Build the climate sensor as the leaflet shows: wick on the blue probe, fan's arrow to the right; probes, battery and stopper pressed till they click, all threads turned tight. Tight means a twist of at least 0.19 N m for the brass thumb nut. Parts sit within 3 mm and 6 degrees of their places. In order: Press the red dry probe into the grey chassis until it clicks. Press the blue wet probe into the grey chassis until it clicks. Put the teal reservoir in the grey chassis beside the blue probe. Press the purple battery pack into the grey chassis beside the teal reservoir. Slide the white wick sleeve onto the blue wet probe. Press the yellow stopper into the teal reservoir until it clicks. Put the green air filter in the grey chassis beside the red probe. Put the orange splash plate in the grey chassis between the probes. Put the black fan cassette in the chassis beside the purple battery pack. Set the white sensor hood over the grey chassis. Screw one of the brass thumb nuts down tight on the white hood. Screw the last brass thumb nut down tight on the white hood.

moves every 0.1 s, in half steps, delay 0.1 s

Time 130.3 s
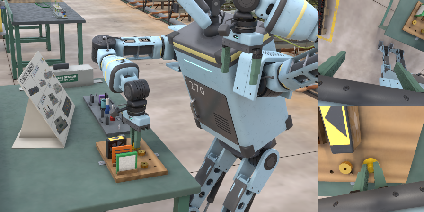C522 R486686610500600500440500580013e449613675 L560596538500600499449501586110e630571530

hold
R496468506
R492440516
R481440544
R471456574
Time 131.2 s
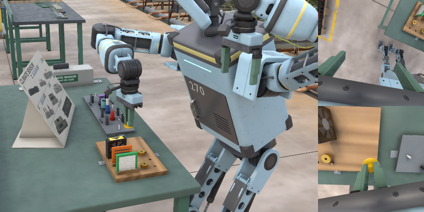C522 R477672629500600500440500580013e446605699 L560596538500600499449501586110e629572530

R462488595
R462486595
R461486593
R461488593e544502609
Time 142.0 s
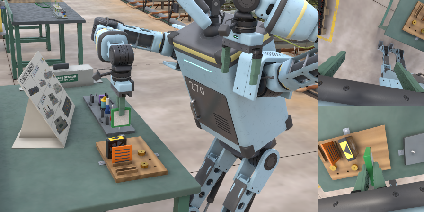C522 R472656615500600500463500593011e448597689 L560596538500600499449501586110e630572530

R482508602e500506604
R480508602e508506606
R480508602e516510608
R480510602
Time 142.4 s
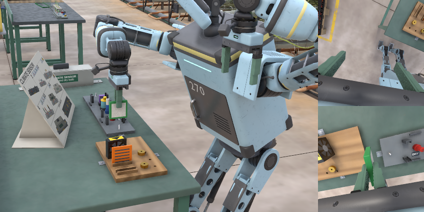C522 R467658637500600500463500593011e448599712 L560596538500600499449501586110e630572530

R482514600
R484522596
R485530574
R491536548
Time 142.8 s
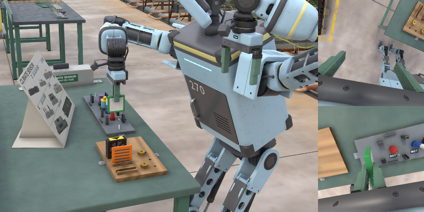C522 R463661660500600500463500593011e454604737 L560596538500600499449501586110e630571530

R496524522
R498506506
hold
hold
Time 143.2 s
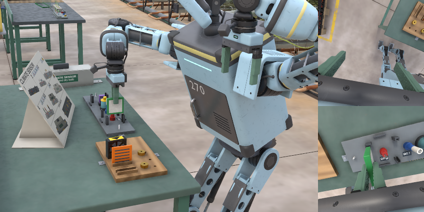C522 R462666666500600500463500593011e458607744 L560596538500600499449501586110e630571530

hold
R500504500
R500510500
R500512500
R500510500
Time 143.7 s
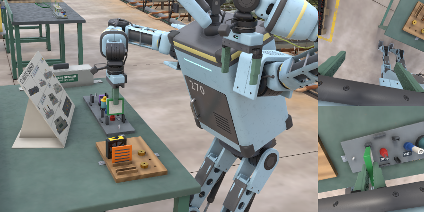C522 R462667666500600500463500593011e458608743 L560596538500600499449501586110e630571530

R500510500
R500510500
R500510500
R500510500
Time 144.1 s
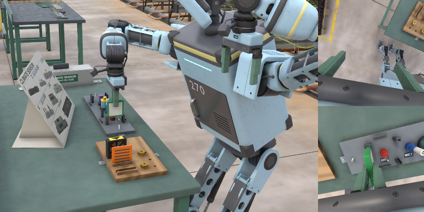C522 R462669666500600500463500593011e458609743 L560596538500600499449501586110e630571530

R500510500
R500510500
R500510500
R500510500
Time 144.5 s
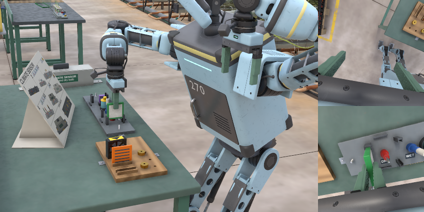C522 R462672666500600500463500593011e457609743 L560596538500600499449501586110e630571530

R500510500
R500510500
R500510500
R500510500
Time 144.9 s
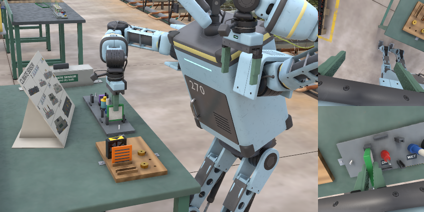C522 R462674666500600500463500593011e457610743 L560596538500600499449501586110e630571530

R500510500
R500510500
R500510500
R500510500
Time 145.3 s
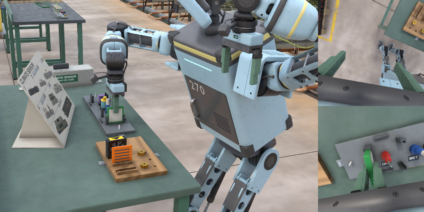C522 R462676666500600500463500593011e457611743 L560596538500600499449501586110e630571530

R500506500
hold
hold
R500502500500498500510
hold
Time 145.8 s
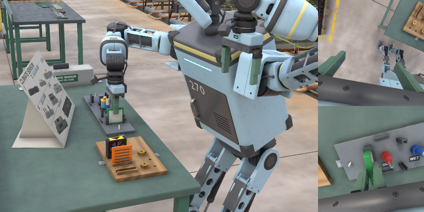C522 R462677666500600500463500593011e457612743 L560596538500600499449501586110e630571530

hold
hold
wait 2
R500466498e500480500
R502434488
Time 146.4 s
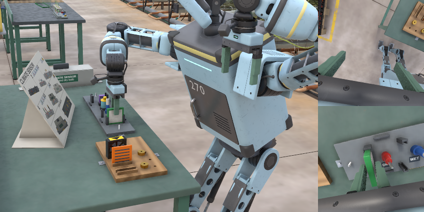C522 R462677666500600500463500593021e457612743 L560596538500600499449501586110e630571530

R509438456
R515458420
R514478400e458474395
R514490394500500500497e466476385
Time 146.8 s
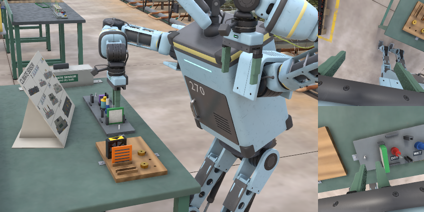C522 R464665654500600500463500593021e453605733 L560596538500600499449501586110e630571530

R518496396
R518500396
R516502396
R516500396e500494394
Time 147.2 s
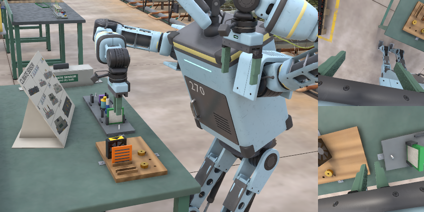C522 R468664631500600501463499593018e447602707 L560596538500600499449501586110e629571530

R516500396e508494394
R516500394e514500398
R518502396e522502398
R516500396
